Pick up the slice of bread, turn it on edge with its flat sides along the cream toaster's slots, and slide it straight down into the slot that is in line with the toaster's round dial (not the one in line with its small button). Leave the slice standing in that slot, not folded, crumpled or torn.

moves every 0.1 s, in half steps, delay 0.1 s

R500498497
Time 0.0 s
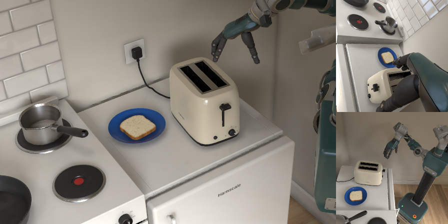C536 R535707596501600500403501524096t515488623i521606624m504606625r487607622l472604602e627690624

hold
Ri501500500r500489501l500498501
Ri502500500m501500500r500458494l502476507
Ri502500500m502500500r502437467l506446496
Rm502500500r503449447l507439468
Rr502477457l505461455
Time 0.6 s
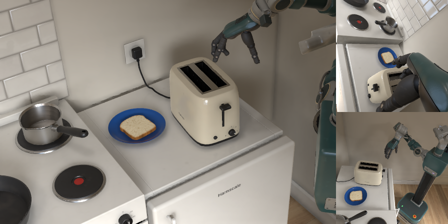C536 R535707596501600500403501524096t515488623i523605624m505606625r488563614l474577609e627690624

Rl501489465
Rr500500496l500500486
Rr500500498l501500497
R500500497r500500498l501500498
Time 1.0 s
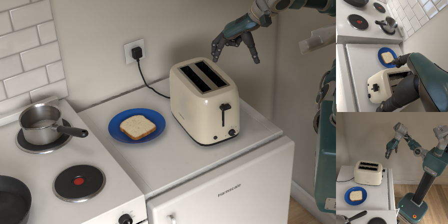C536 R535706596501600500403501524096t515488623i523606624m506606625r490540571l478538563e627690624

R499500499r500500498
R499502504496502501500r500500498l500500498
R497502508493504501500r500500498l500500498e500524508
R494504514490506501500e501522507
R493506518487508501500l500501499e500526508
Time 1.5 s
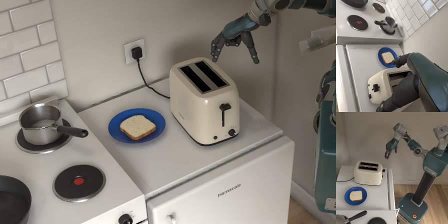C536 R535707597500600498403501525096t515488623i523606624m506606625r490540568l479538561e627692625

R491510520486508503500r500501499e494536511
R488514522483508503500e493542513
R483518525482510501500e489544514
R480520525480510500500e484546515
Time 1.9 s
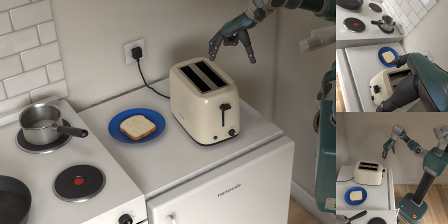C536 R533709601498599487405502530096t515488623i523606624m506606625r490540566l479539560e626698627

R476524524480508500500e480544514
R470528521479508498500e477542514
R464532518477508497500e473536512
R459534515477506497500e470534512
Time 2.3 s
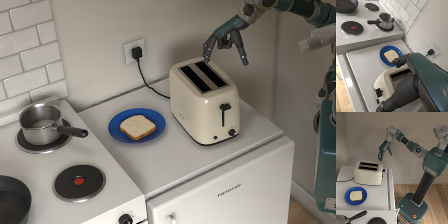C536 R528714607497596472407508536096t515488623i523606624m506606625r490540566l479539560e622707630

R455536511480504497500e463530511
R452538505483504494500e457530511
R449540499485504490500
R445540495486502489500
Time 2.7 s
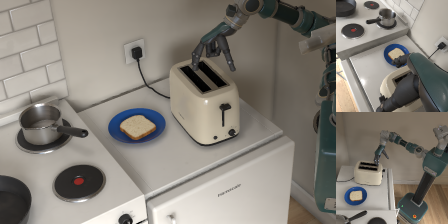C536 R519722609499591458409517537096t515488623i523606624m506606625r490540566l479539560e613715633

R442538489489502489500e436524506
R442534487494502489500
R446530485500502489500e446486502
R446532485503500486500
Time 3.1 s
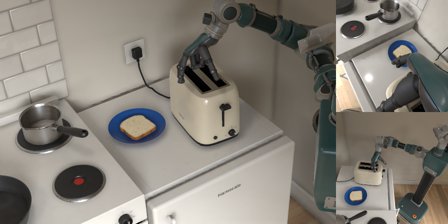C536 R508729608505587450411527537096t515488623i523606624m506606625r490540566l479539560e598721634

R449524488506502486500
R452522488509504486500
R458516494511504489500
R463510500514506489500
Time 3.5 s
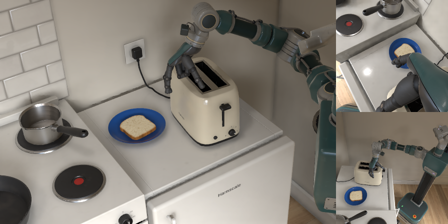C536 R496735606515587453415535539096t515488623i523606624m506606625r490540566l479539560e584721633

R467506507517506489500
R472502511518506490500
R476498515518508490500
R481494518518508493500
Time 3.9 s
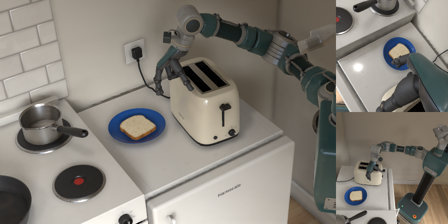C536 R489737607520590462419537546096t515488623i523606624m506606625r490540566l479539560e572721630

R486490520518508493500
R490488521517508495500
R491486520516508496500
R494486520514508497500
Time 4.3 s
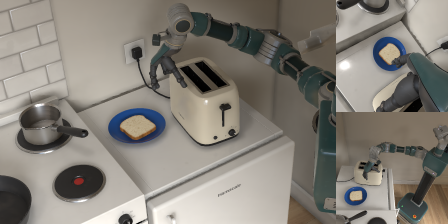C536 R485736613523593472424535555096t515488623i523606624m506606625r490540566l479539560e566719628

R497488517513506499500
R498490513510504499500
R500492506506504500500
R501494501503502500500
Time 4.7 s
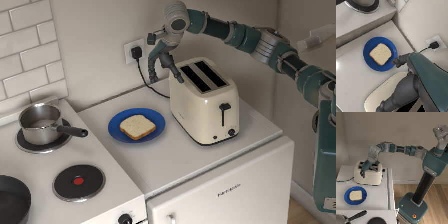C536 R484734617523595479428531562096t515488623i523606624m506606625r490540566l479539560e564717627

hold
hold
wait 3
R503500494
R504500493
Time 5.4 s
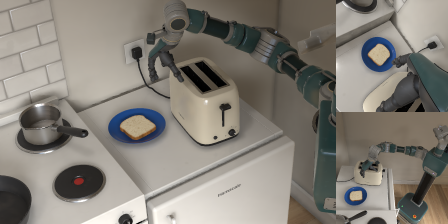C536 R484733618523595480428530562096t515488623i523606624m506606625r490540566l479539560e564716627

Re525440509
R501498496e562328501
Re561308485
hold
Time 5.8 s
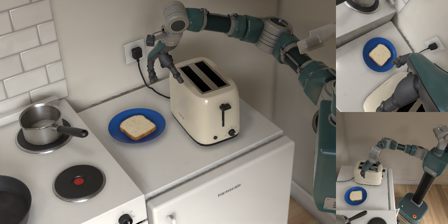C536 R483733616524595481427530561096t515488623i523606624m506606625r490540566l479539560e567707628

hold
hold
R498510510
R484518510500502500500
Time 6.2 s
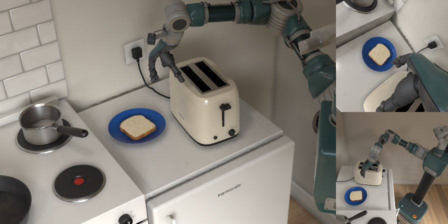C536 R484734617523595479428531562096t515488623i523606624m506606625r490540566l479539560e573689626

R469532517500504500500
R459546524501504501500
R444564535501506501500
R434576544501508501500
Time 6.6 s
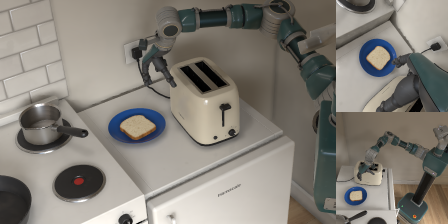C536 R477742622523595479430531564096t515488623i523606624m506606625r490540566l479539560e568691625

R427586549503510503500e427534474
R427592549503510503500e420540467
R432594544504510501500
R439592540504510504500
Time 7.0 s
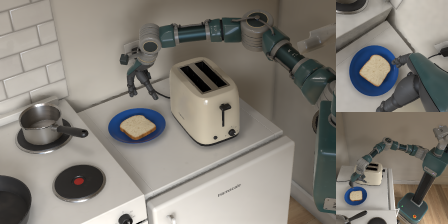C536 R462760632521595478434530569096t515488623i523606624m506606625r490540566l479539560e554698620

R450582532504510504500
R464568524503510503500
R477548514503508503500
R490532507
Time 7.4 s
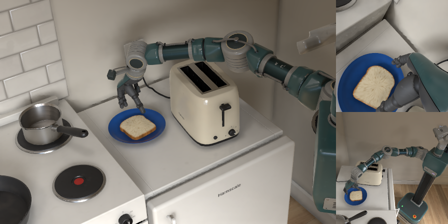C536 R451776639518596478439529574096t515488623i523606624m506606625r490540566l479539560e540710611

R497514503
hold
hold
hold
hold
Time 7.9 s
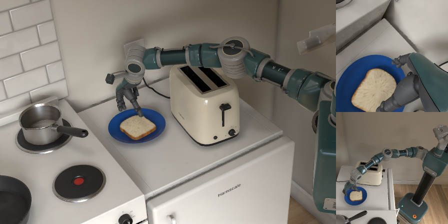C536 R450779640517596478439528574096t515488623i523606624m506606625r490540566l479539560e537713609

hold
R503496497
R503494497
hold
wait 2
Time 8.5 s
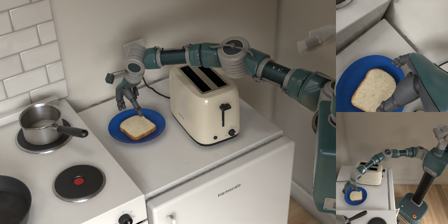C536 R450779640517596478439528574096t515488623i523606624m506606625r490540566l479539560e537713609

R504504496t500505501i500491501m500494500
R503512494t500511501i500486501m500489500
R503520494501502501500t500511501i501487500m500488500
R500524494t500506500i501496500m500490500
R501524496503500500500t500505500i500498500m500495500
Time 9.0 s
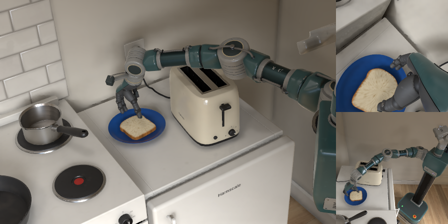C536 R450781639517596479440527575082t515497624i523592625m506596625r490540566l479539560e537714609

R501522493t500504500i500498500m500499500
R503520494501500501500t500512501i499493500m500497500r500500498l500500498
R504516496t500503500i500499500m500498500r500500499l501500500
R509508492499500499500t500499500i500502500m500499500r500500501
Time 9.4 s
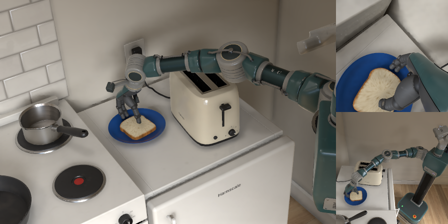C536 R450786639517596480440526575071t515504625i524589625m506591625r490540566l479539559e536717608

R513502485494500494500r500500501l500500501
R517496478489500491500
R522494473487500490500
R524496471489500491500e503492506
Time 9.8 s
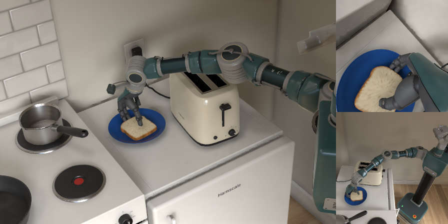C536 R451788637520595476440531574072t515504625i524590625m506590625r490540566l479539560e537717608

R526496469492500494500e508488511
R526496469496500496500e515488516
R526496469e521488519
R524496468499500499500e524490519
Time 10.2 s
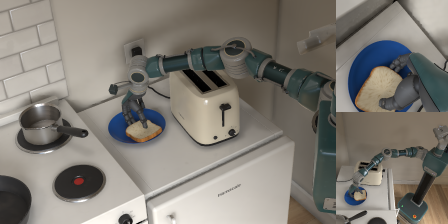C536 R456787631524592470442538572072t515503625i524591625m506591625r490540566l478539560e540714611

R526498469e522490517
R523498472e515490513
R517498478
R510492487
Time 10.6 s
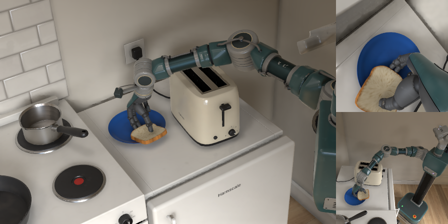C536 R461787625525592470442539572072t515503625i524591625m506591625r490540566l478539560e545711616

R503484494
R499472499500498500500
R499464499500492500500
R500460497500472500500
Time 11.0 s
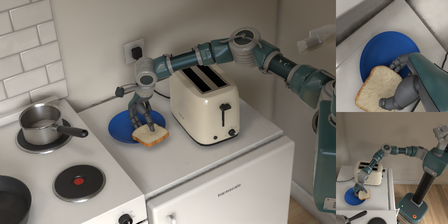C536 R462784624525592470442539572072t515503625i524591625m506591625r490540566l478539560e546709616

R501460493499450499500
R503462489499426499500
R504468484499410496500e496500496
R509474480499402496500e492500494
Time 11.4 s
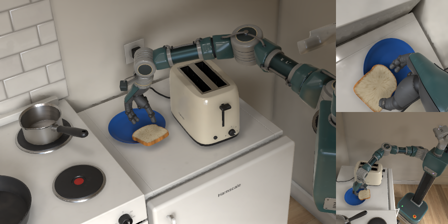C536 R462776624534592479422540549072t515503625i524591625m506591625r490540566l478539560e547708617

R510474476499400493500
R513478473500398492500
R516484470502398490500
R519488468504398490500e485500487
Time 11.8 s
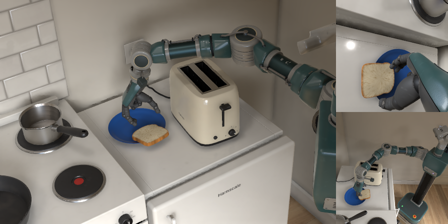C536 R464771621544590507411544487072t515503625i524591625m506590625r490540566l478539560e545708616

R522490468506400492500e489498491
R523494466509400492500e492496494
R524498468511400489500e494498494
R526504469516400490500e500496500
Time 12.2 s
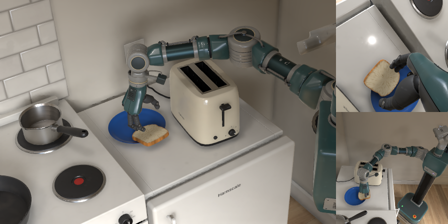C536 R467769616532586539445551434072t515503625i524591625m506590625r490540566l478539560e544708615

R526512469518402493500e510498507
R527524473523406497500e515498513
R526532478524414499500
R519530485520434500500
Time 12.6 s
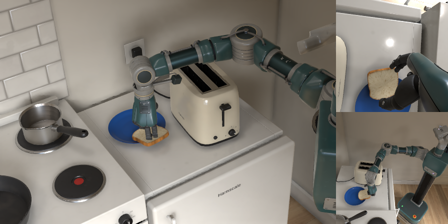C536 R471772611499578562501562422072t515503625i524591625m506590625r490540566l478539560e546706616

R513524490514458503500
R506514494506480503500
R504504496501494501500
hold
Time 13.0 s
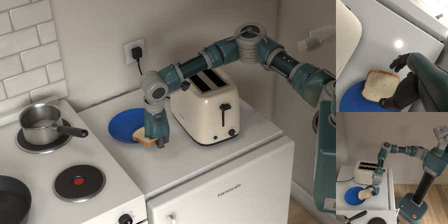C536 R473777609476571566525570433072t515503625i524591625m506590625r490540566l478539560e549707619

hold
R500508497t500502500i500497500m500497500
R501518496t500508500i500491500m500492500
R503530494t500511500i500487500m500488500
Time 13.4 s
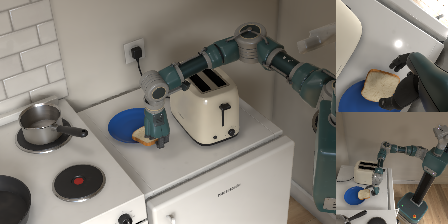C536 R473777609475571566525570434071t515504625i524590625m506590625r490540566l478539560e549708619

R503536494t500511500i500489500m500489500
R500536497503502500500t500503500i500495500m500495500
R500530500t500502500i500498500m500497500
R497520508t500499500m500499500
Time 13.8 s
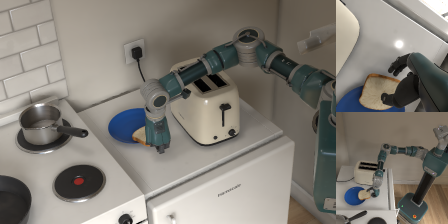C536 R473785609476571566525571434048t515515625i524577625m506578625r490540566l478539560e548711618

R496512516t500507499i500496500m500496499r500500499l501500499
R493504524t500502500i500499500m500499500r500500499l501500500
R491500525t500506500i500498500m500498500e499502499
R493500521t500499500i500502500m500502500r500500501e497496497
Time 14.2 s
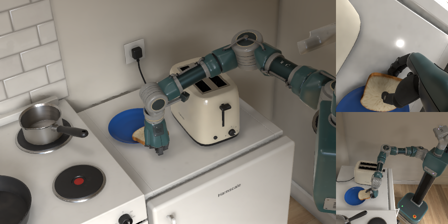C536 R472788612476570567525571434042t515518624i524575625m506575625r490540566l479539559e548713618

R494500514e497500497
hold
Rm501503501
hold
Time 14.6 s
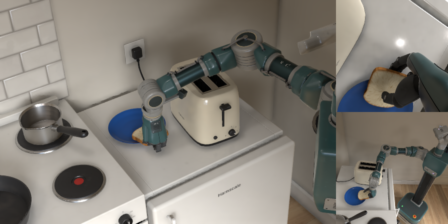C536 R470788615476571567524571434043t515518624i524576625m506575625r490540566l479539560e547713618

R503500500
Rt500503500i500497500m500499500
Rt500508500i500492500m500492500
R503500497504500501500t500512500i500488500m500488500
R503496492508500503500t500511500i500488500m500488500
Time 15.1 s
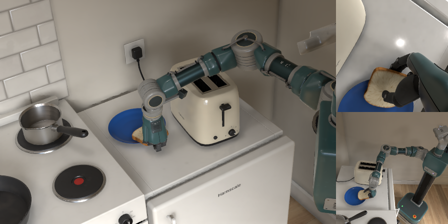C536 R470788616476570567524571434034t515522624i524571625m506571625r490540567l479539560e547713618

R503492489510500504500t500510500i500488500m500488500
R504492487508500503500t500509500i500495500m500499500
R504494490508500503500t500503500i500495500
R504496493508500503500t500503500
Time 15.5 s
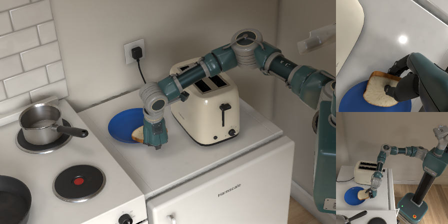C536 R471787615474566570523575438012t515533624i524559626m507561626r490540567l479539560e547712618

R503494494508500503500t500501499i500497499m500495499r500500499l500500499
R501492496504500501500r500500497l500500498
R501488499500500500500m500494499
R499476507492500497500l500500498
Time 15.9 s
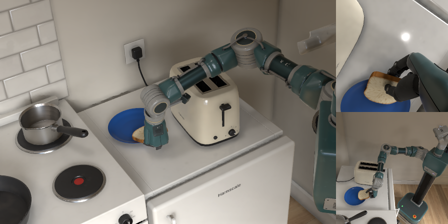C536 R471786614473562573522578442008t515535624i524557625m507559625r490540565l479539558e547711617

R497462514484500496500r500501498
R494452520479500493500
R494448523476500490500
R491442525473500490500
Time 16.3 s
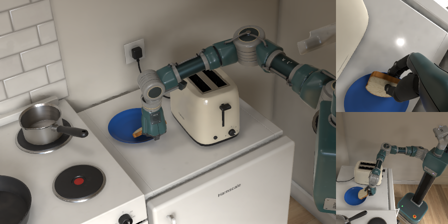C536 R470780616475570567524572434008t515535624i524557625m507557625r490541563l479539557e549710618

R488436528473500490500e485486487
R490432527475500491500e482486484
R491430523476500493500e478484480
R497444514482500493500
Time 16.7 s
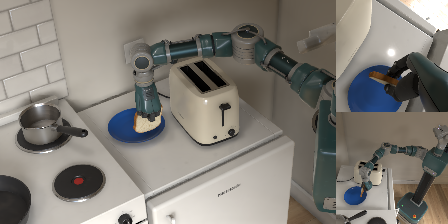C536 R468768622481583552529556422007t515535624i524557625m507557625r490541562l479539557e547707617

R499458507490500496500
R501478501
hold
hold
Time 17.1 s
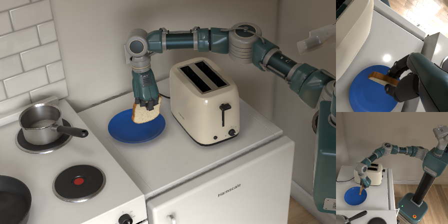C536 R467759624483588544531547417007t515535624i524557625m507557625r490541562l479539557e544705614

hold
hold
hold
hold
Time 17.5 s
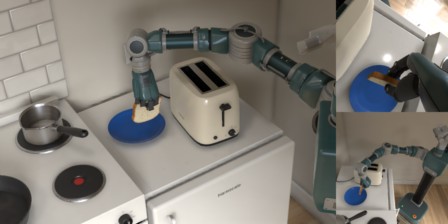C536 R467759624483588545531548418007t515535624i524557625m507557625r490541562l479539557e544705614

R501500499
hold
hold
hold
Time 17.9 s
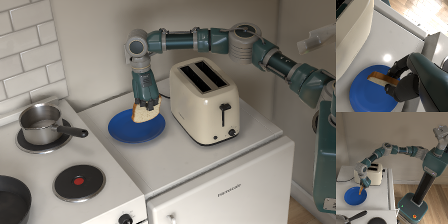C536 R467759624484588545531548418007t515535624i524557625m507557625r490541562l479539557e544705614

hold
hold
hold
hold
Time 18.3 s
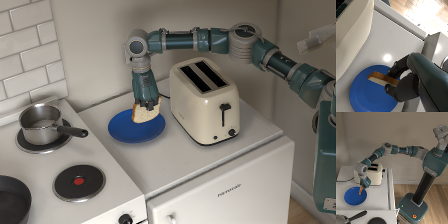C536 R467759624484588545531548418007t515535624i524557625m507557625r490541562l479539557e544705614

hold
hold
hold
R501488496500504500500
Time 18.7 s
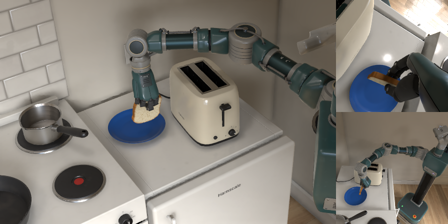C536 R467759624484588545531548418007t515535624i524557625m507557625r490541562l479539557e544705614

R503474497500506500500
R504454496500512500500
R507436499499518499500
R510414499499524499500
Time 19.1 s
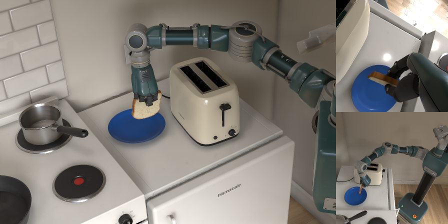C536 R467753625487588545526547416007t515535624i524557625m507557625r490541562l479539557e544703614

R513400502499532499500e495458483
R521392504497540497500e496452482
R528390509494546497500e499454482
R537398512493552496500e504462487
